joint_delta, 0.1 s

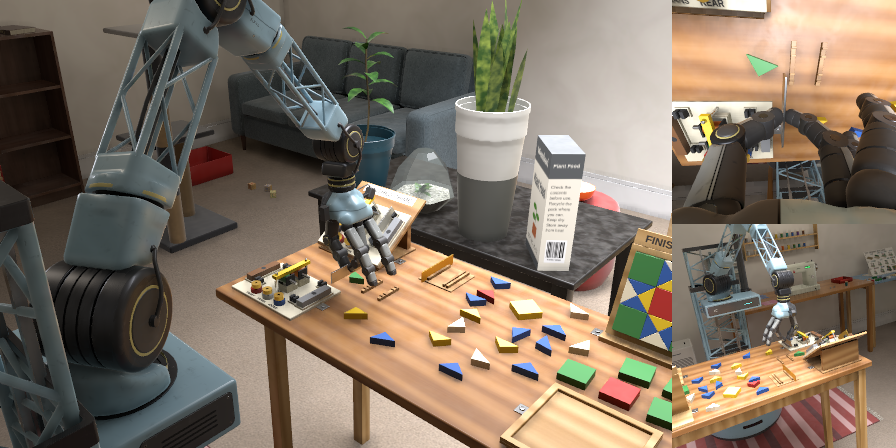R joints -30 37 -17 104 9 40 100, 689 171 87, 1 -8 -100, -1 -100 8, 0, tips 0 -12 175, 30 101 173, 0 10 178, -30 100 174. Torso joints 435. Base. Camera -212 -713 754, 64 65 -41, 71 -71 -2

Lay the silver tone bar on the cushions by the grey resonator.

R496478555549450468580500t500504499i500500500m500493497r500500500 B500500500
